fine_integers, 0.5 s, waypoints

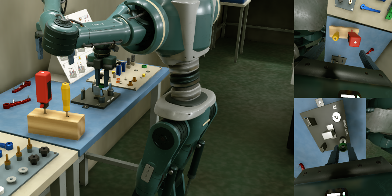R 334 40 87, 0 0 -100, -98 -17 0, 26. L 311 330 274, 0 0 -100, 98 18 0, 110. Base. Camera -678 1374 734, 47 -79 -39, -85 -53 4
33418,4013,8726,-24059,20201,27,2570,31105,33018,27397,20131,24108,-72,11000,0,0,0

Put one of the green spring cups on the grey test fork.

33440,4115,7456,-24142,20097,24,27,31110,33045,27374,20132,24107,-72,11000,1,1,1
